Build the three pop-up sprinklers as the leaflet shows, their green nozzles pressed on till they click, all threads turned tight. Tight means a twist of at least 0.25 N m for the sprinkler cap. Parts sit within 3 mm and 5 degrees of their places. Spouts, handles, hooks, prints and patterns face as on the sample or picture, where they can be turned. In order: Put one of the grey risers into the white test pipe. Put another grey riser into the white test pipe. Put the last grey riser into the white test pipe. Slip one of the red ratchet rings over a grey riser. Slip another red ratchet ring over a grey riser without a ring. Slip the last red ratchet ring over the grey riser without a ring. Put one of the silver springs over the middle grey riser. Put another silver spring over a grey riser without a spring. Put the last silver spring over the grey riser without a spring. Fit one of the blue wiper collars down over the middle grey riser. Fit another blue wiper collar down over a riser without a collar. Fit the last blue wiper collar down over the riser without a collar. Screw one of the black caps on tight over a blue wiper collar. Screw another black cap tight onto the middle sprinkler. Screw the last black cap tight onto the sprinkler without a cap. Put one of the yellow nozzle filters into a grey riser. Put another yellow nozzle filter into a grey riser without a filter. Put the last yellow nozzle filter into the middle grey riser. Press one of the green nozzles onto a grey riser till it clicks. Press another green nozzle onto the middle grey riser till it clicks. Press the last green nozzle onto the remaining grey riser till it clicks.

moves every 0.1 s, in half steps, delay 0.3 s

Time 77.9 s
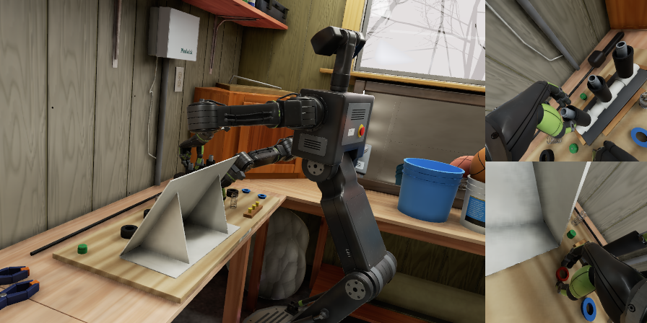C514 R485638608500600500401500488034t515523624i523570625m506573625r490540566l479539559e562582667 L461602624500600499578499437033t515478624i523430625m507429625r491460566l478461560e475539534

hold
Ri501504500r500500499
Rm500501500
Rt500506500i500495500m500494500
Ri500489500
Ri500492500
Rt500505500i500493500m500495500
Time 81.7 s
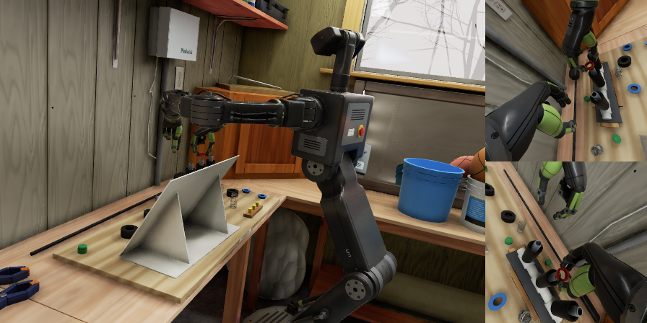C514 R468592647500600500401500488026t515525624i524565626m506566625r490541562l479540556e557548692 L445584614501600500509500400035t515478624i523429625m507428625r491460566l478461560e479533524

L505496503
L506496501500502500500
hold
L503498499
hold
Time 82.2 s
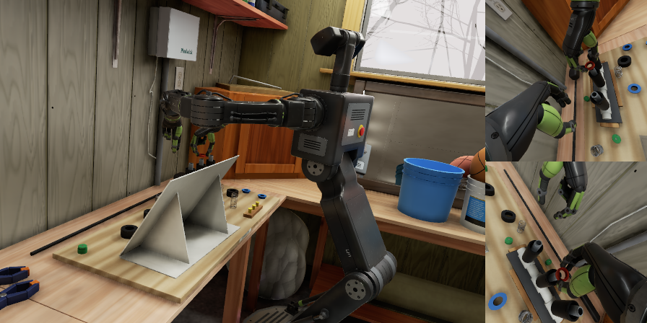C514 R468592647500600501401500488026t515525624i524565626m506566625r490541562l479540556e557548692 L445584614501600500509500400035t515478624i523429625m507428625r491460566l478461560e479533524

R503498499
R503502499497500501500
R503506499496500500500
R503508499498500499500
R503508499
R503508499
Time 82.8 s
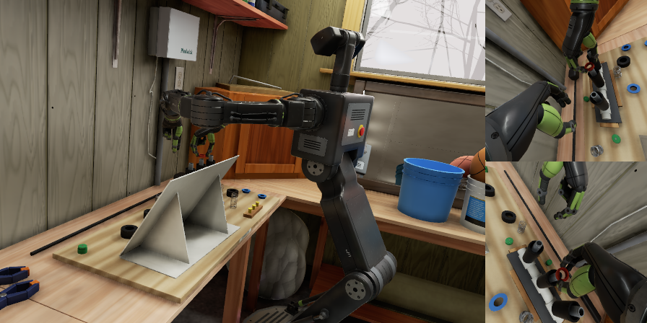C514 R468593647499600499401499488026t515525624i524565626m506566625r490541562l479540556e557549692 L445584614501600500509500400035t515478624i523429625m507428625r491460566l478461560e479533524

R504508500
R504508500
R504510502
R502510501
R503506499
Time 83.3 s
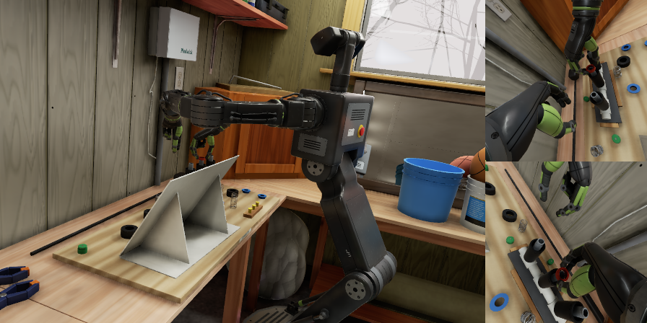C514 R468595647500600499401500488026t515525624i524565626m506566625r490541562l479540556e557551692 L445584614501600500508500400035t515478624i523429625m507428625r491460566l478461560e479533524

hold
hold
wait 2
R504510500t501504499i500498499r500500499l500500499
R504520500t501503500
R504516500t500501500i500499500m500499500r499500500l501500500
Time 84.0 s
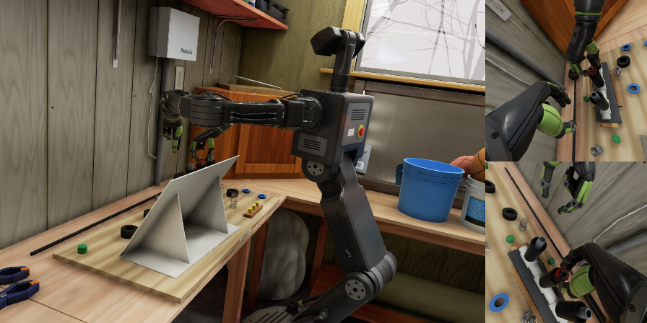C514 R468598646500600499401500488026t515525624i524565626m506566625r490541562l479540556e557552691 L445584614501600500508500400035t515478624i523429625m507428625r491460566l478461560e479533524

Rt500499500i500501500m500501500r500500501l500500501
Rt500497500i500503500m500504500
Rt500496500i500504500m500505500
hold
Rt500499500
